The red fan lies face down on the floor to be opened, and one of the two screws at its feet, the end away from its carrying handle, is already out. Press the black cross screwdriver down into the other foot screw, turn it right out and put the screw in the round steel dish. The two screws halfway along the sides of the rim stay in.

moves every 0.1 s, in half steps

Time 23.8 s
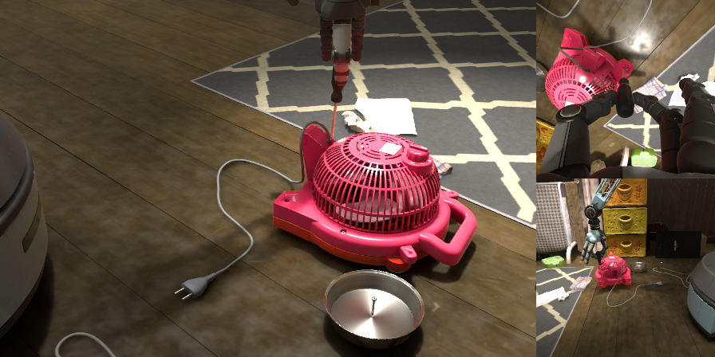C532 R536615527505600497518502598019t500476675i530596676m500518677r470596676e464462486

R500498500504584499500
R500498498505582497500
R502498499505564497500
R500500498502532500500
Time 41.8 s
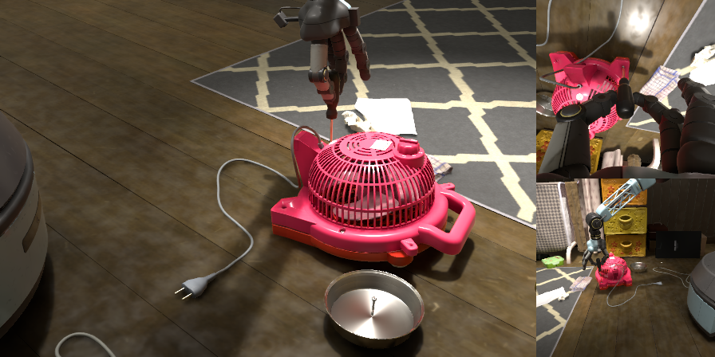C532 R533626530516598491546500589019t500476675i530594676m500518677r470594676e475494450

hold
R498510500
R500508500500502500500
R500500500502528500500
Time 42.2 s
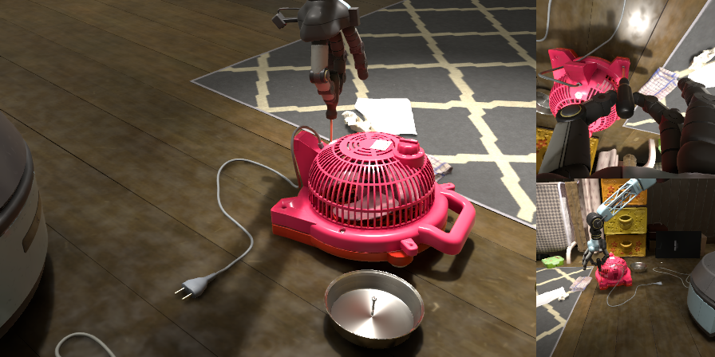C532 R532626530517598492541500591019t500476675i530594676m500518677r470594676e475493450

R500490500502562499500
R502486500505584497500
R504488501505594497500
R507494496505598497500e496500532
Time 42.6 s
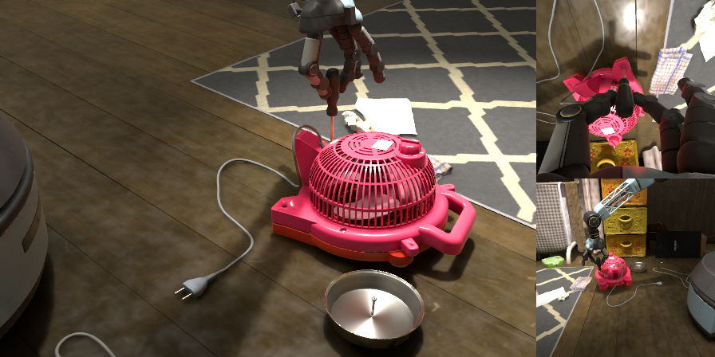C532 R533624529512598487583497555019t500476675i530594676m500518677r470594676e475493453

R505498497505600497500
R505496497505600497500
R501500494505602497500
R501500496505600497500
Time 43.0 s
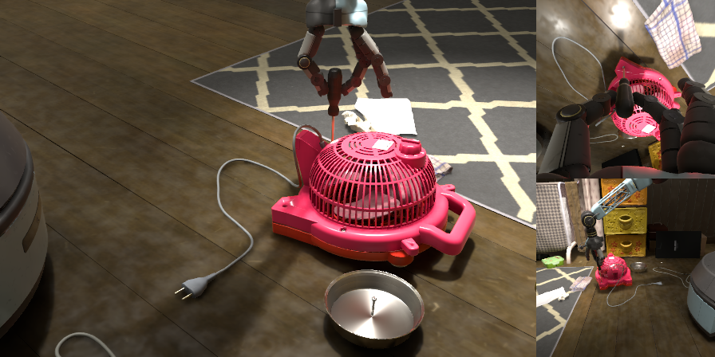C532 R533624528504599484600495494019t500476675i530594676m500518677r470594676e474495458

R501498494505598497500
R501500496505596497500
R501498496505594497500e501494496
R499500496505592497500
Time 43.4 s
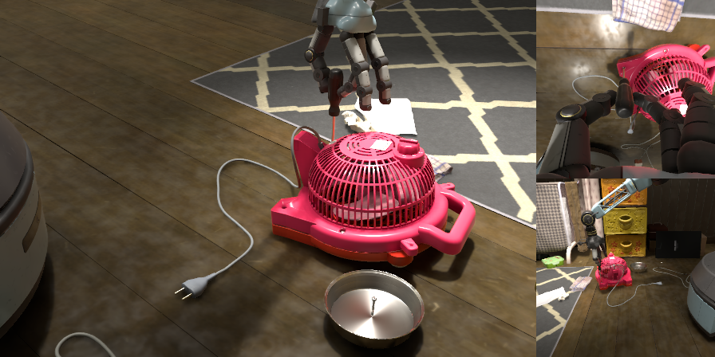C532 R533624528495599489565494424019t500476675i530594676m500518677r470594676e474496457

R499498496505592497500
R497500495505590497500
R499498498505588497500
R497498497505586497500
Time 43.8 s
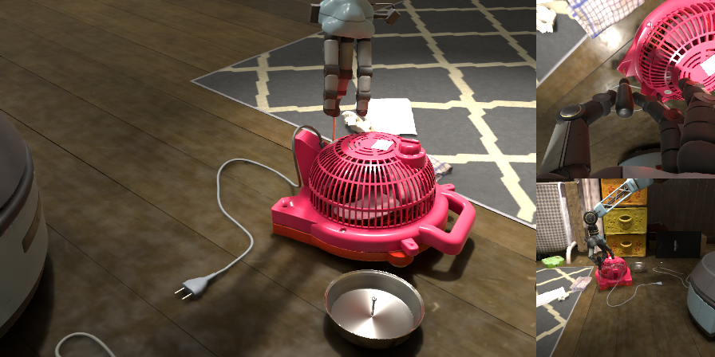C532 R533624527492600496504497400019t500476675i530594676m500518677r470594676e475494453

R497500497504586499500
R496500499504584499500
R498498500505582497500
R498498500505582497500
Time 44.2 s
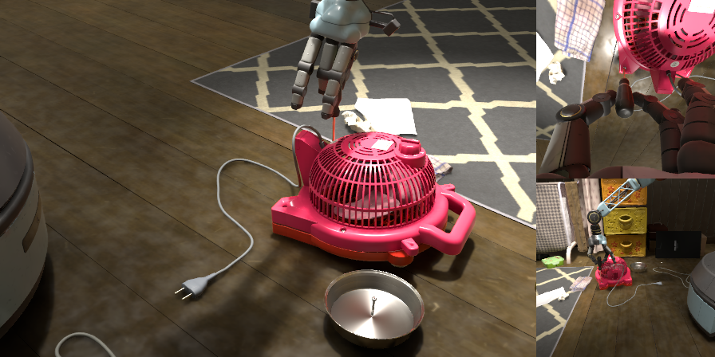C532 R532624527494600504446500416019t500476675i530594676m500518677r470594676e476490449

R496500499504580499500
R496500501504580499500
R498498501503578497500
R497498503503576497500e497456522
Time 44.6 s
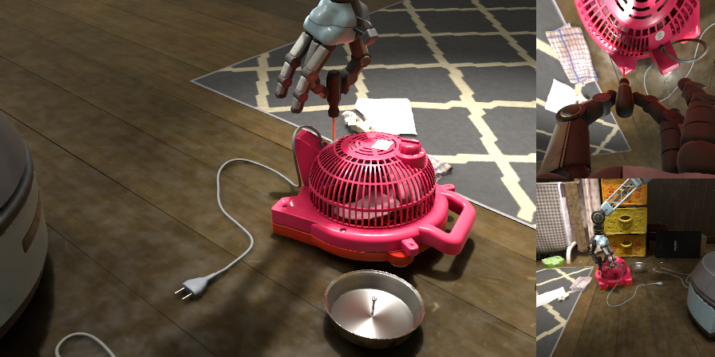C532 R532624527500600509408503461019t500476675i530594676m500518677r470594676e476483448

R497498503504576499500
R500498502504576499500
R500500502502576499500
R499498506503576497500
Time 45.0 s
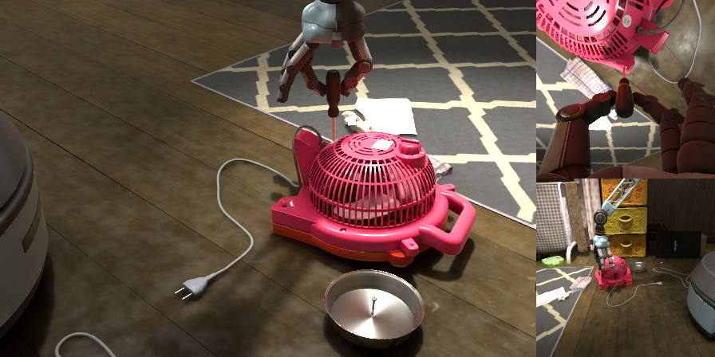C532 R532624528506599510401505515019t500476675i530594676m500518677r470594676e475475454

R500498502503578497500
R501498502504580499500e483462562
R501498504504580499500
R501498504503580497500
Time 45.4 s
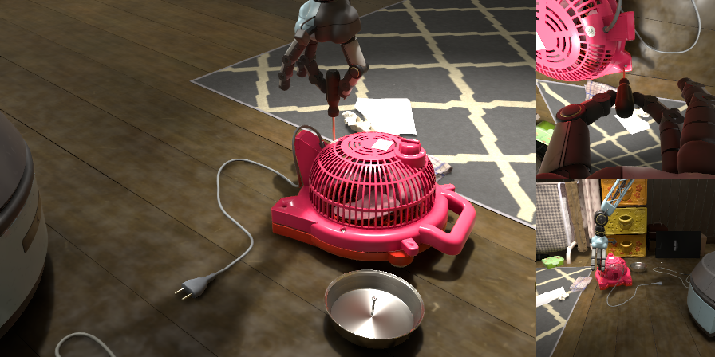C532 R532624529513599507426505567019t500476675i530594676m500518677r470594676e472468467

R501498504503582497500
R503498505504586499500
R503500503504588499500
R503500503503590497500
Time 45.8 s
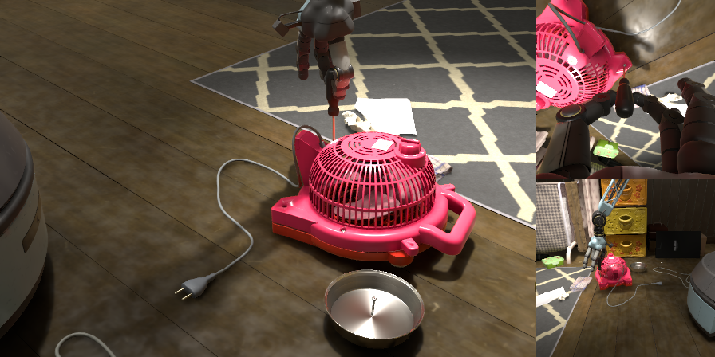C532 R533624529517599501479503598019t500476675i530594676m500518677r470594676e467465480

R505498503503594497500
R504496501503582497500
R502498500502546499500
hold
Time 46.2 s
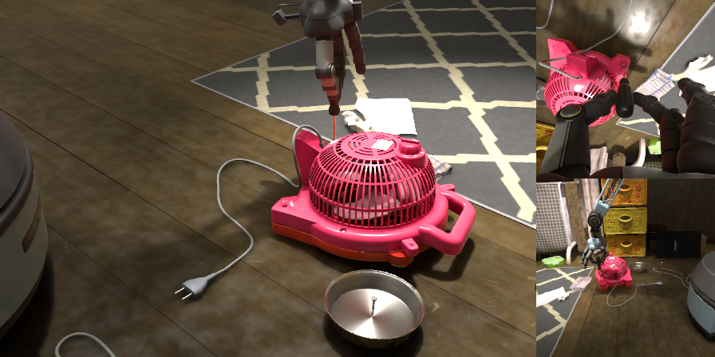C532 R533623529517598494533500595019t500476675i530594676m500518677r470594676e462465491

hold
hold
hold
R494502501498500501500
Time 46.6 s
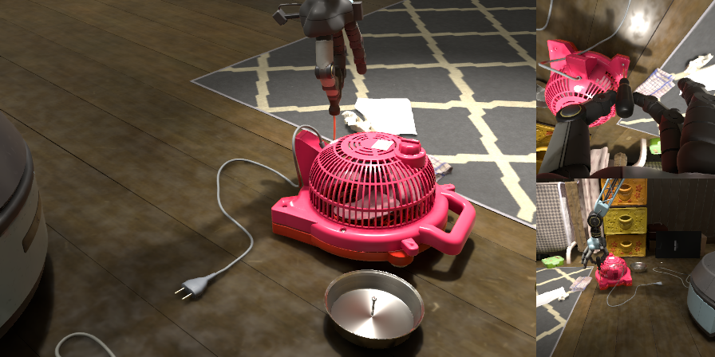C532 R533623529517598494533500595019t500476675i530594676m500518677r470594676e462465491

R489504503
R491504504498500501500
hold
R500502498
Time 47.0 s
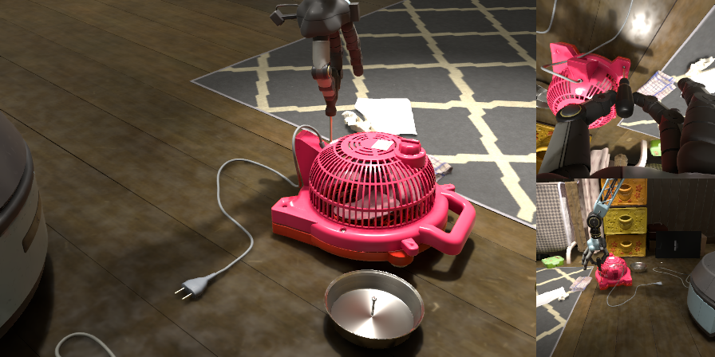C532 R532624530516598492533502594019t500476675i530594676m500518677r470594676e462466492

R500506498
R500512498
R500516500500494500500
R498510500498460501500
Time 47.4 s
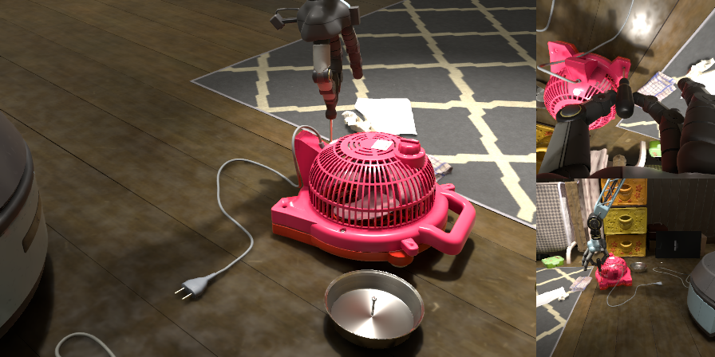C532 R532626530517598493529502596019t500476675i530594676m500518677r470594676e462467492

R495508497495422503500
R495508495495402503500
R495508495495402503500
R495508495495406503500
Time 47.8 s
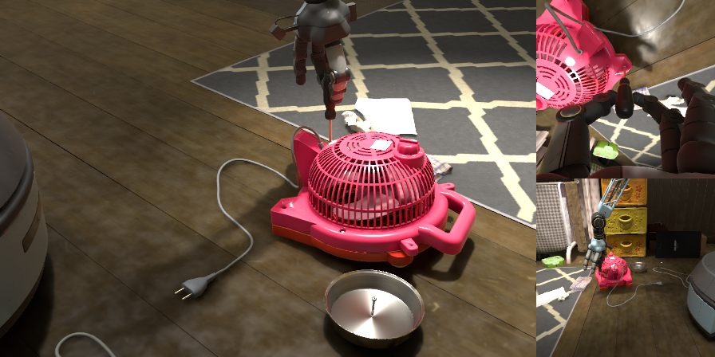C532 R531626529517599500463506593019t500476675i530594676m500518676r470594676e467466481

R495508495495410503500e527518430
R498508493497412503500e525522430
R498508493497416503500e525530422
R500508492495418503500
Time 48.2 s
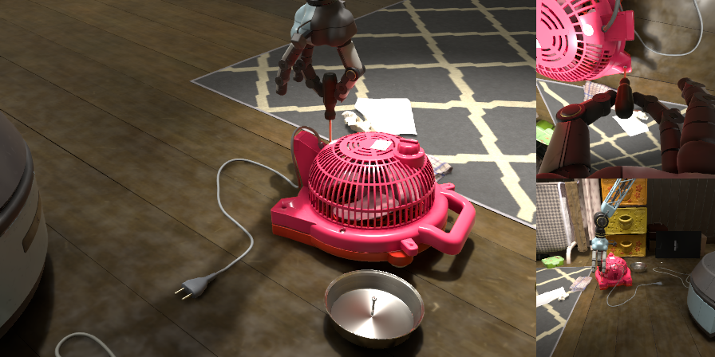C532 R531626529513599506420507560019t500476675i530594676m500518676r470594676e472470467

R499508494495420503500
R501508494497422503500
R501508494497422503500
R501508494497422503500
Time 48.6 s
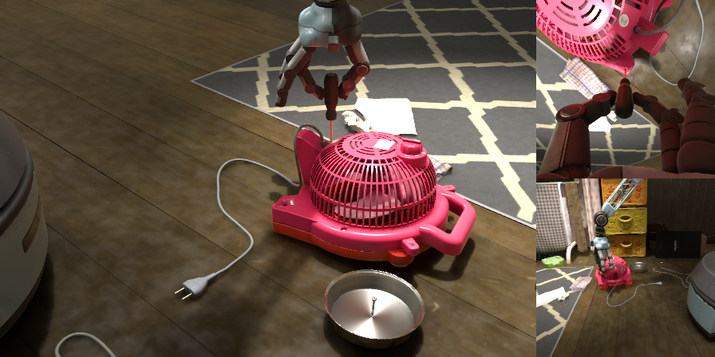C532 R531626528506599509400506500019t500476675i530594676m500518676r470594676e475477454

R501508496495422503500
R501508494496424501500
R501508496498424501500
R503508497497422503500
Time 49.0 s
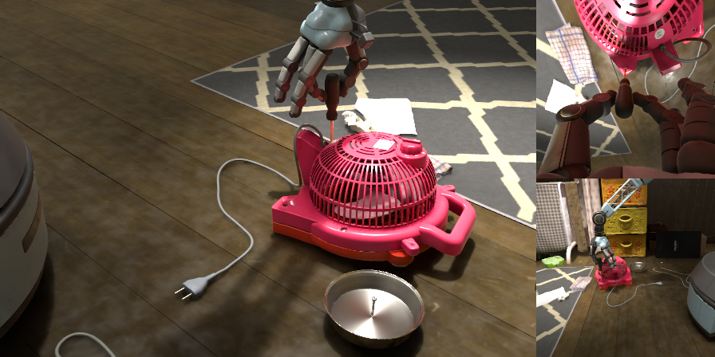C532 R531626527500600508415504448019t500476675i530594676m500518676r470594676e476485448

R502508499495420503500t500515495
R502510499496420501500
R503508497496420501500e498526510
R502508499495418503500e496528516
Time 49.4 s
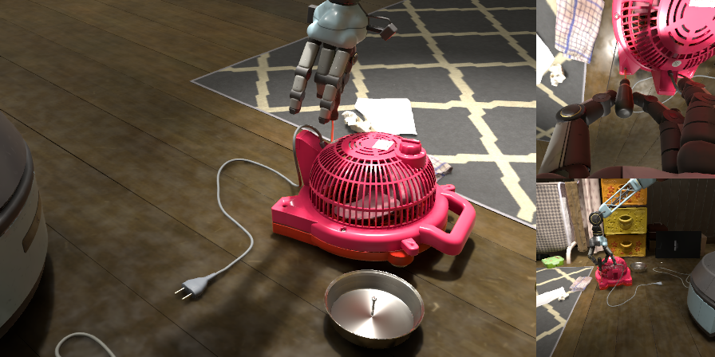C532 R532626527495600504456501410019t500476675i530594676m500518676r470594676e476491448

R502508500495418503500e496528517
R504508501495416503500e495526521
R501508502495414503500e494522523
R501508502495414503500e494518523
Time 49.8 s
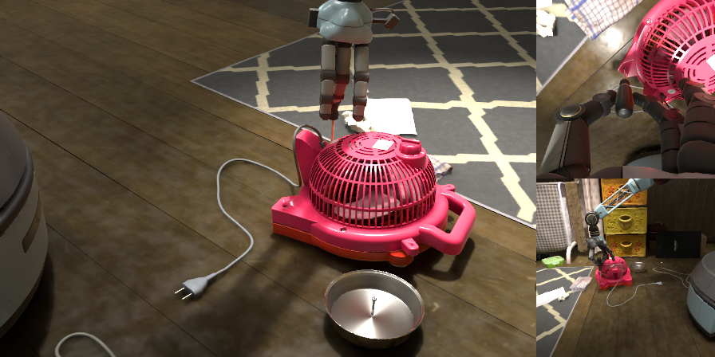C532 R533625527493600497515498401019t500476675i530594676m500518676r470594676e475496452

R501508502496412501500
R501508504495408503500
R501508504495406503500
R501508504495404503500
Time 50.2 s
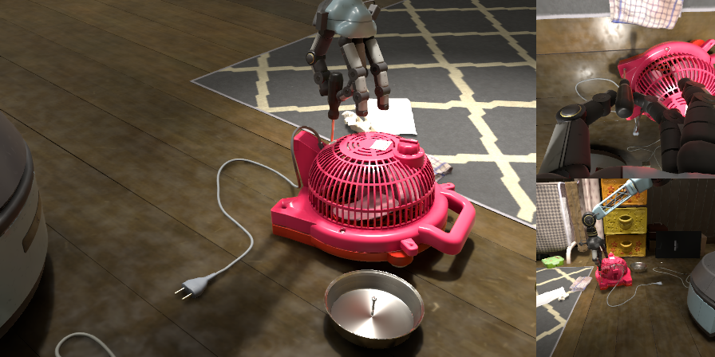C532 R533625528495599490566496425019t500476675i530594676m500518676r470594676e474498456

R499508504495402503500
R497508505495402503500
R497508503496400501500
R497508503494398501500
